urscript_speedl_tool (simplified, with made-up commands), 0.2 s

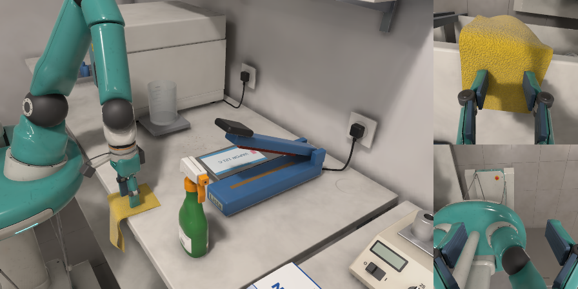R -595 231 424, 0 100 0, -83 0 -55, 96. L -212 580 715, 1 100 0, -61 1 79, 45. Camera 596, 1 51 86, 100 -2 0

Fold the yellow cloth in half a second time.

right: speedl(in_tool([0.000, 0.000, 0.000, 0.00, 0.00, 0.00]), a=5)
right: rq_move(0)
left: speedl(in_tool([0.000, 0.000, 0.000, 0.00, 0.00, 0.00]), a=5)
left: rq_move(136)
